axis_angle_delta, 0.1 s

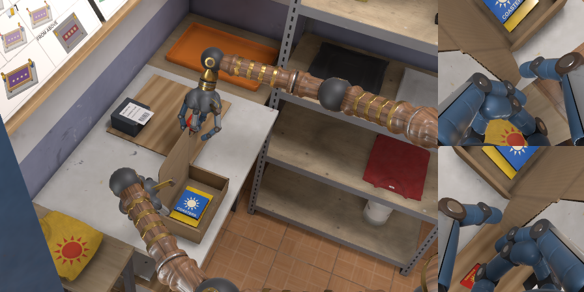R 850 -339 194, 0 39 -92, 100 1 0, 40, tips 0 -30 175, -15 0 151, 0 30 179, 25 0 113. L 851 6 194, -1 -39 -92, -100 1 0, 39, tips 0 29 175, -15 0 152, 0 -30 179, 25 0 113. Base. Camera 381 783 1555, 21 -62 -76, -92 -40 7

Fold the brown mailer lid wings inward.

right position: 0.0 0.0 0.0; gripper: 4.0; thumb: 0.0 0.0 0.0; index: -0.6 0.0 -0.6; middle: 0.0 0.0 0.0; ring: 0.1 0.0 0.1
left position: 0.0 0.0 0.0; gripper: 3.2; thumb: 0.0 -0.6 0.3; index: -0.3 0.0 -0.2; middle: 0.0 0.5 0.0; ring: 0.1 0.0 0.0
base: 0.0 0.0 0.0
